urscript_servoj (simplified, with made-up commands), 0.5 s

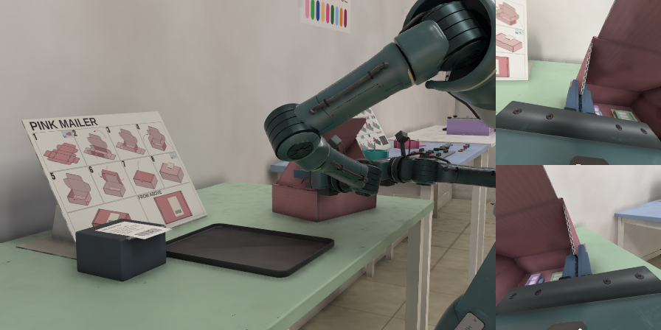R joints -5 19 -37 111 -68 -44 79, 482 -137 110, 100 -5 -4, -5 -100 1, 2. L joints 55 32 -107 107 -42 -82 110, 498 80 113, 99 -11 -5, -11 -99 -2, 2. Torso joints 412. Base. Camera -392 1144 326, 70 -70 -14, -70 -71 -1
right: servoj([-0.0815, 0.3301, -0.6386, 1.9363, -1.1914, -0.7602, 1.3784])
right: rq_move(250)
left: servoj([0.9556, 0.5576, -1.8702, 1.8740, -0.7394, -1.4260, 1.9143])
left: rq_move(250)
set_torso([0.412])
set_base([0.000, 0.000, 0.0000])

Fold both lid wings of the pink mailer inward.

right: servoj([-0.0773, 0.3264, -0.6343, 1.9318, -1.1879, -0.7644, 1.3757])
right: rq_move(194)
left: servoj([0.9566, 0.5684, -1.8770, 1.8780, -0.7434, -1.4087, 1.9239])
left: rq_move(255)
set_base([0.000, 0.000, 0.0001])
